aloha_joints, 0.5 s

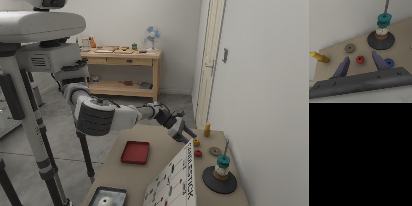R joints 56 97 -112 129 23 -73 -76, 775 3 92, 81 -13 -57, -16 -99 0, 66. Torso joints 664. Base. Camera 692 -688 617, -12 89 -44, 99 14 0
[0.974, 1.692, -1.949, 2.260, 0.401, -1.271, -1.330, 0.60, 0.664, 0.000, 0.000, 0.000]

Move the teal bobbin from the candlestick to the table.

[1.086, 1.777, -1.912, 2.088, 0.514, -1.079, -1.414, 0.60, 0.663, 0.000, 0.000, 0.000]
